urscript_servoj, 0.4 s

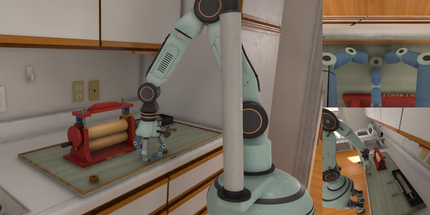R joints -26 11 134 -6 29 -30, 290 145 22, -1 0 -100, 49 87 -1, 31, tips 0 -24 133, 21 12 133, -20 12 133. Torso joints 292. Base. Camera -379 868 426, 63 -75 -21, -76 -65 4
servoj([-0.4470, 0.1956, 2.3457, -0.0987, 0.5045, -0.5250])
rq_move(199)
set_thumb([0.000, -0.024, 0.133])
set_index([0.021, 0.012, 0.133])
set_middle([-0.020, 0.012, 0.133])
set_torso([0.292])
set_base([0.000, 0.000, 0.0000])

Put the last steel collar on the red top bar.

servoj([-0.4453, 0.2234, 2.3528, -0.1056, 0.4671, -0.5188])
rq_move(226)
set_thumb([0.000, -0.018, 0.133])
set_index([0.014, 0.008, 0.133])
set_middle([-0.013, 0.007, 0.133])
